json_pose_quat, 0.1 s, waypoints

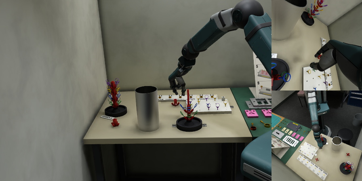R 688 -70 119, -10 -17 -98, 99 12 -12, 15, tips 15 26 124, 15 68 125, 7 44 74. Base. Camera -373 868 653, 79 -51 -34, -57 -82 -8
{"arm": {"position": [0.688, -0.070, 0.119], "rotation": [0.019, 0.656, 0.749, -0.096], "gripper": 0.015, "thumb": [0.015, 0.026, 0.124], "index": [0.015, 0.068, 0.125], "middle": [0.007, 0.044, 0.074]}, "base": [0.000, 0.000, 0.000]}

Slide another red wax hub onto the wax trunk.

{"arm": {"position": [0.733, -0.097, 0.105], "rotation": [-0.024, 0.810, 0.583, 0.055], "gripper": 0.014, "index": [0.015, 0.067, 0.125]}}
